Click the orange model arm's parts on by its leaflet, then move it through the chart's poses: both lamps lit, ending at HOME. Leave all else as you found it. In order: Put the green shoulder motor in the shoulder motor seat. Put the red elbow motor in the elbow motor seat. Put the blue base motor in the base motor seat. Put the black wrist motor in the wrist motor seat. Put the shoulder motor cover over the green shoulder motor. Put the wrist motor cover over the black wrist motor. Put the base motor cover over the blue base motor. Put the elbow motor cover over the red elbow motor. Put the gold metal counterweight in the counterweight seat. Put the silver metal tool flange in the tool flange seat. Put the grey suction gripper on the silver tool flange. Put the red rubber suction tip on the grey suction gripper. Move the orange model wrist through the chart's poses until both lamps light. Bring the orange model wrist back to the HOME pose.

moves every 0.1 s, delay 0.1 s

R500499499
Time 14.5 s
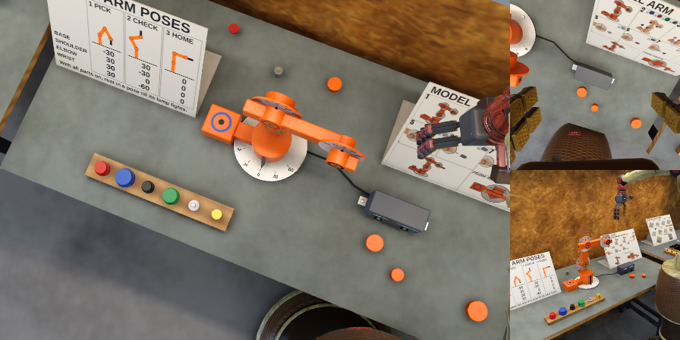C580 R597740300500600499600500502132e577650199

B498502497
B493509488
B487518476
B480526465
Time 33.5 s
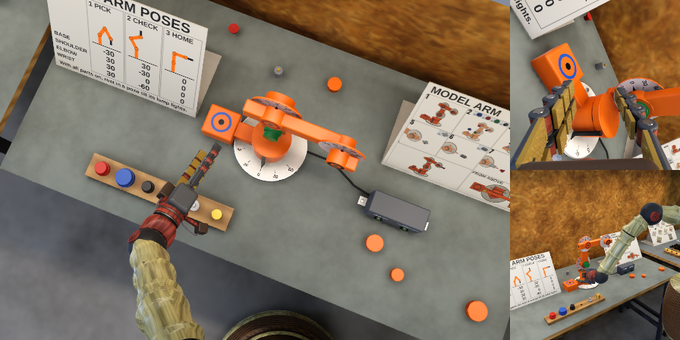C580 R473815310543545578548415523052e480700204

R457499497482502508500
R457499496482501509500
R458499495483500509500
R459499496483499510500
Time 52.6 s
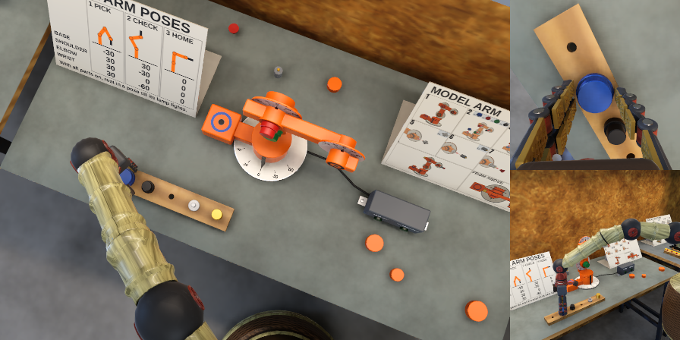C580 R417841302500600501571500570048e470720224

hold
hold
hold
hold
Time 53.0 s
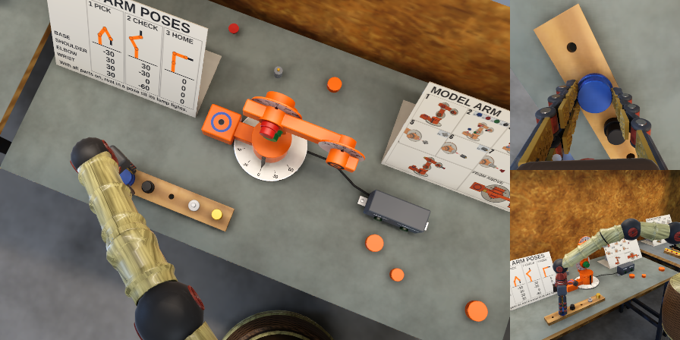C580 R417841302500600501571500570042e470720224

R500493498
R500484498
R503475501
R509469504500501500500
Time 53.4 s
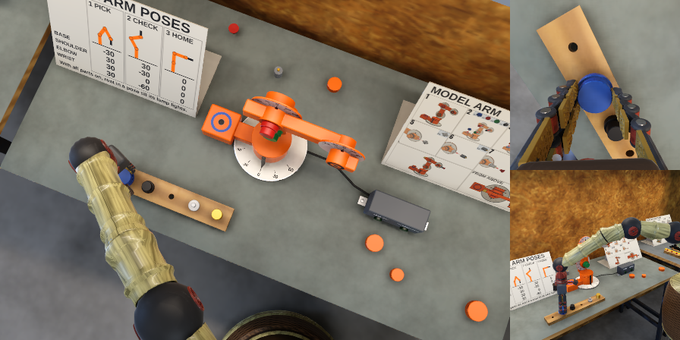C580 R417837302500600501571500570042e470718223

R520473511499503499500
R533484518499507499500
R542495524499510498500
R546500526499512498500
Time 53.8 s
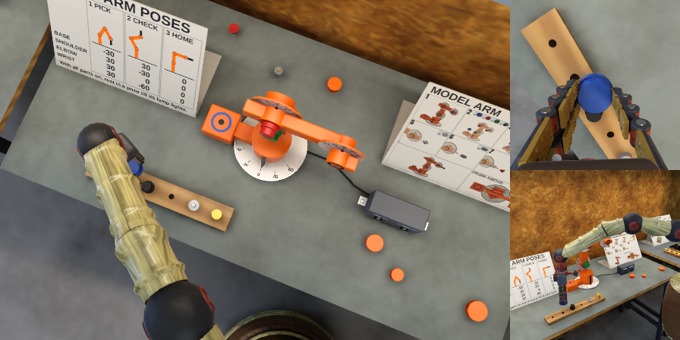C580 R427829307501600500576500565042e475714225

R546498526500512498500
R546496524500512498500
R546492524501511498500
R547488524501511499500
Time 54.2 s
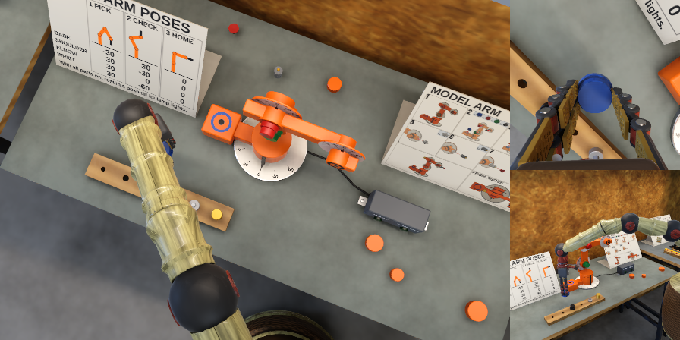C580 R446829319503600498586498551042e483716231

R546485524501510500500
R545481523501510501500
R543481522501509501500
R540481521501509501500
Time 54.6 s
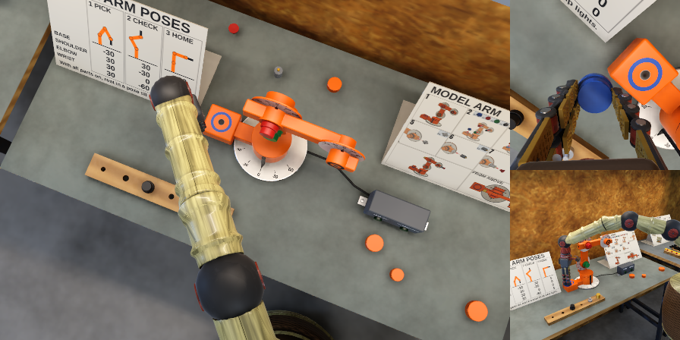C580 R465823329502600499593498537042e494716236

R535487518501507501500
R530496515501505501500
R521505510
R511511505501501500500
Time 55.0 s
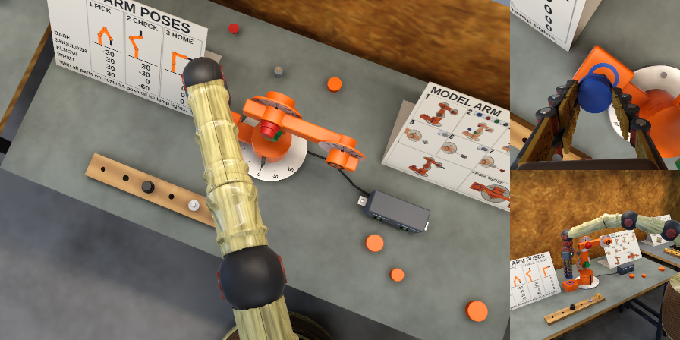C580 R479820337500600500596500529042e502717239

R504510501
hold
R501498498
hold
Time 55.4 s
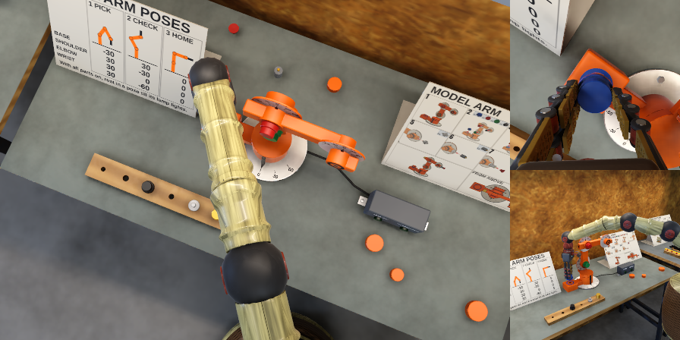C580 R480824339501600500596499529042e503721241

hold
R501498498
hold
R500497497
hold
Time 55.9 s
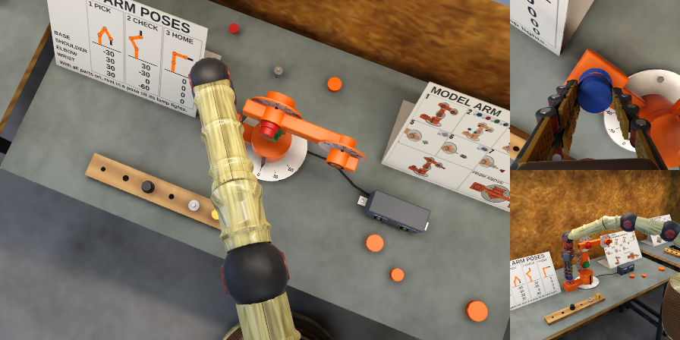C580 R480824339501600500596499529042e503720241

R501497497
hold
hold
R500498498
R501500498
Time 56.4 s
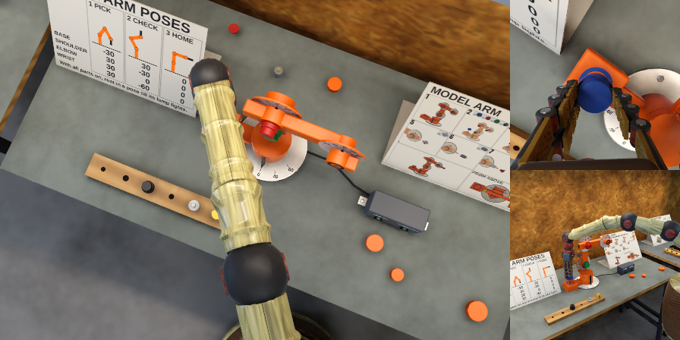C580 R480824338501600500596499529042e503720240

R501502498
R502503498499500500500
R501504498
R501504498
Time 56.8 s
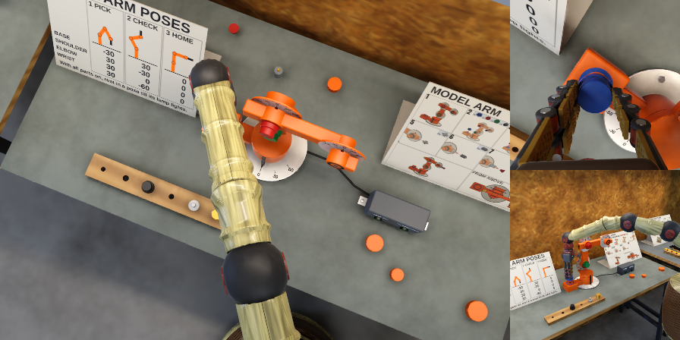C580 R480826338501600500596499529042e503721241

R501503498
R501502497
R501503497
R501503498
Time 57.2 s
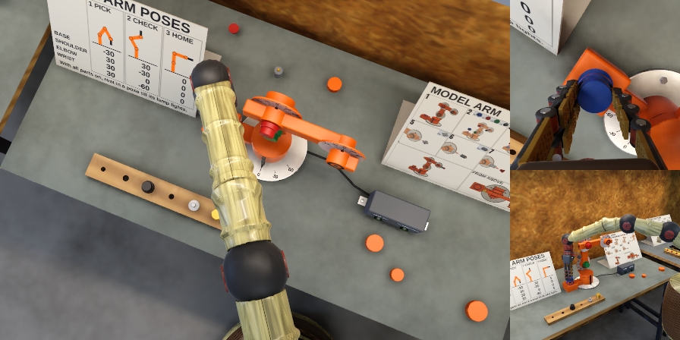C580 R481828338501600499596500529042e503723241

R501503498
R501503498
R501503498
R501503498
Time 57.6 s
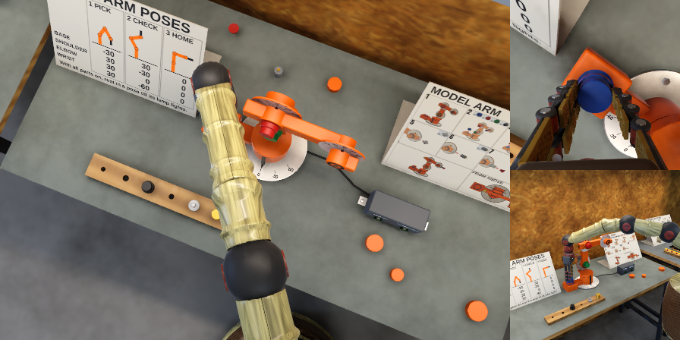C580 R481831338501600499596500529042e503724242

R501503498
R501503498
R500503498
R500503498
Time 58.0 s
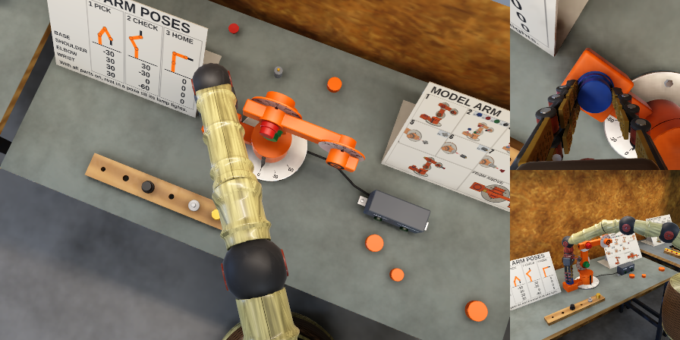C580 R481833338500600499596500529042e503725242

R500505498
R501508498
R501510498
R501512498
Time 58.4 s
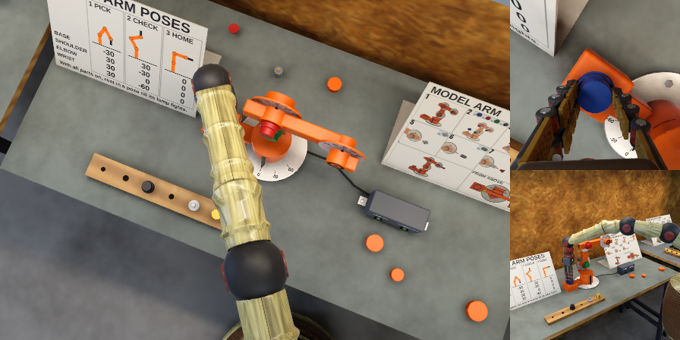C580 R481833338501600500596500529042e503727242

R501513498
R501498499
hold
hold
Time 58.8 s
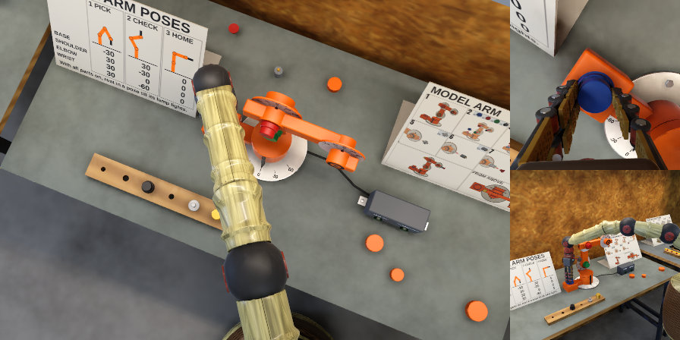C580 R481833338500600499596500529042e503728243

hold
hold
hold
R501497498
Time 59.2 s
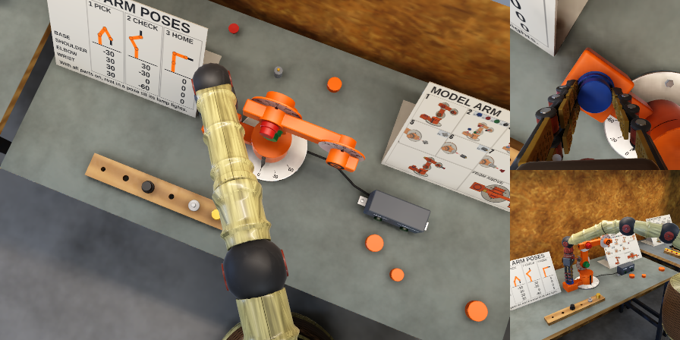C580 R481833338500600499596500529042e503727242

hold
hold
hold
R501498498500500500516
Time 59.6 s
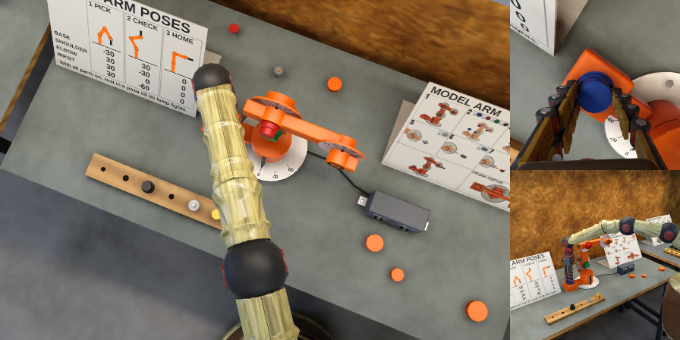C580 R481833338500600499596500529042e503726242

hold
hold
hold
hold
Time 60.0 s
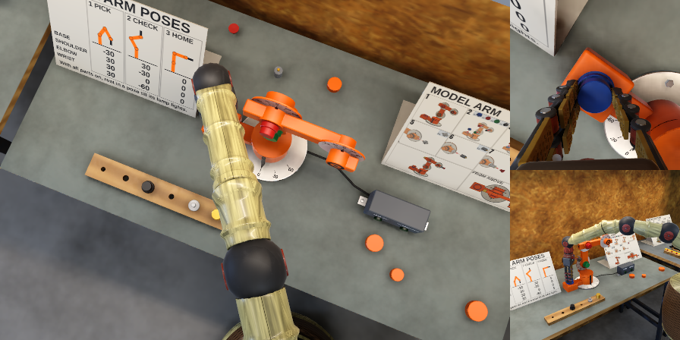C580 R481833338500600499596500529042e503726242

hold
hold
hold
R500496498
R500490498
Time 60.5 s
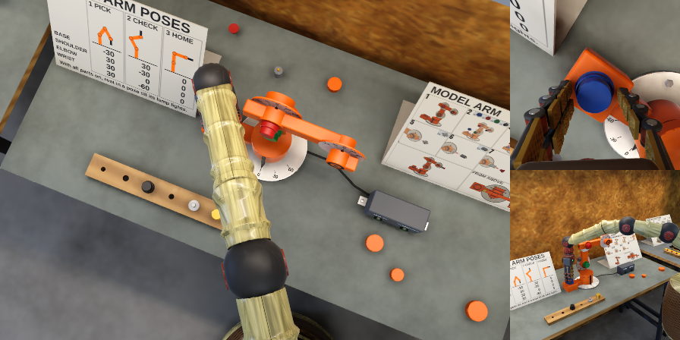C580 R481833338501600499596500529058e503726242

R500481498
R496474493
R489472486500499500500
R479477475500498500500
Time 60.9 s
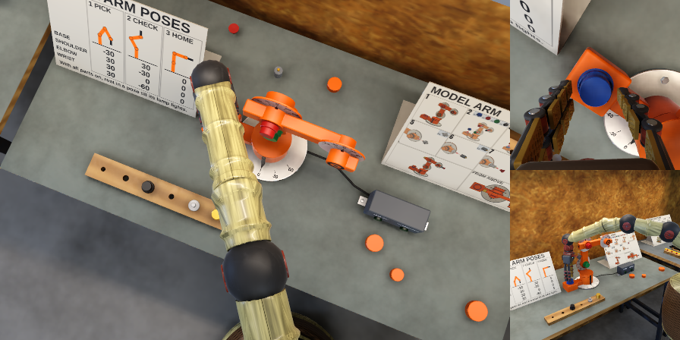C580 R480827338500600499596500529058e503722241

R470486466500496500500
R464497461500495500500
R462502461500495500500
R461505463500495501500
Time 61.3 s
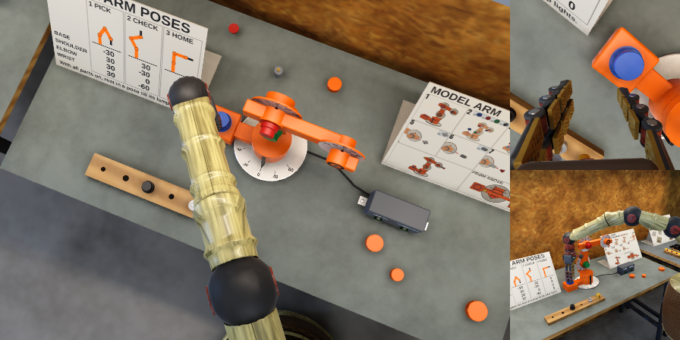C580 R468822325501600500594500533058e497709233

R459505464500494501500
R458503466500494501500
R457501466500494500500
R459497468500494500500
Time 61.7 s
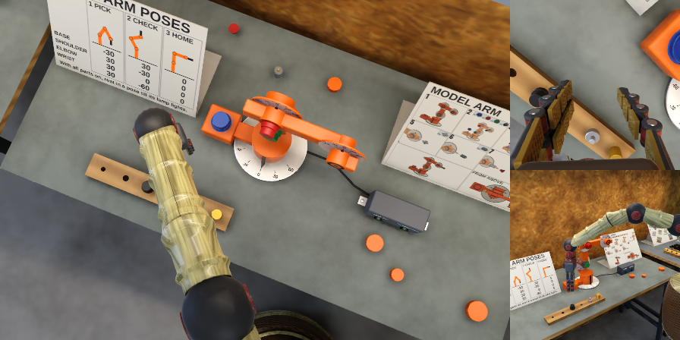C580 R451825311500600500591500541058e489703226

R463496468500494501500
R471501474500496501500
R479510479499497501500
R488516487
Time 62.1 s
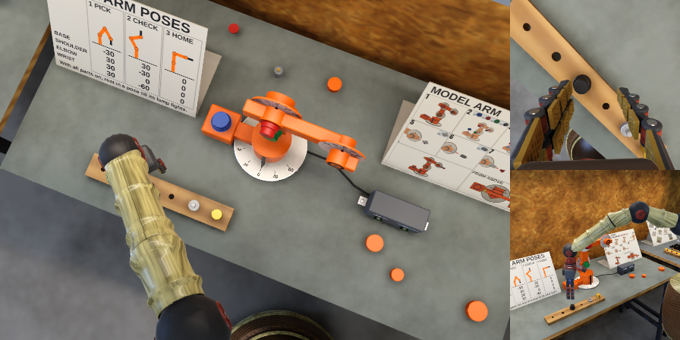C580 R436825299500600501588500548058e481700219

R495516494
R500509498
hold
R501497498501500500500
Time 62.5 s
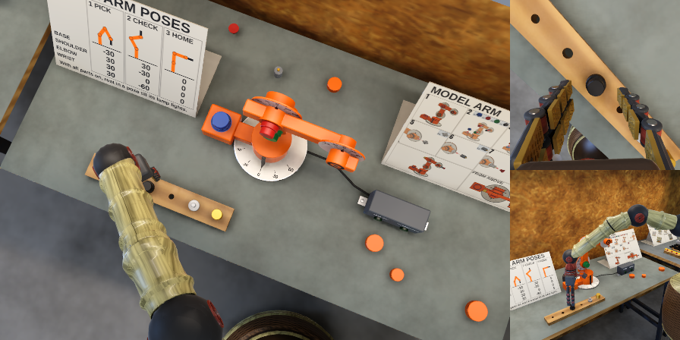C580 R432831296500600500587500549058e478704220

hold
hold
hold
hold
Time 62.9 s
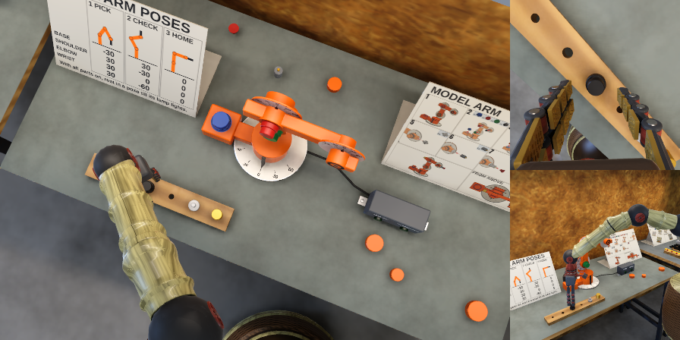C580 R432831295500600500587500549058e478703219

hold
R501498500
hold
hold
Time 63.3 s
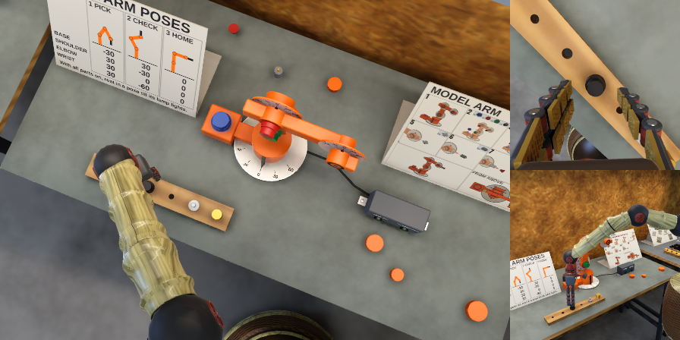C580 R432831296500600500587500549058e478704220

hold
R501508497500500500482
R501517497
R501522496
R500516498500500500500
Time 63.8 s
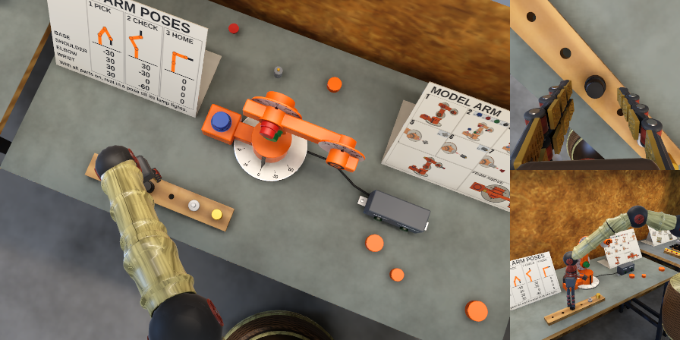C580 R433835295500600500587500549057e478706221

R501508497
hold
R501497499
hold
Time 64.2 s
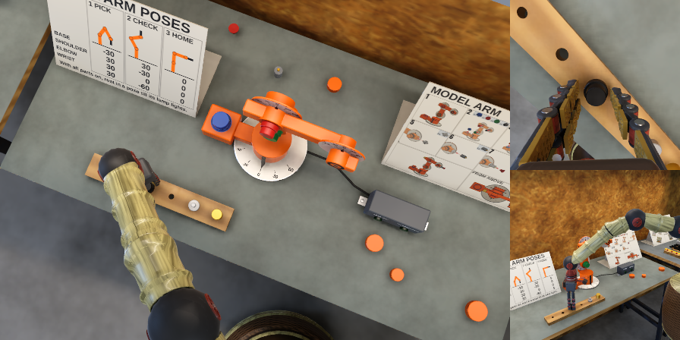C580 R432840295500600500587500549040e477709222

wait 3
R501498498500500500474
hold
hold
R500497499
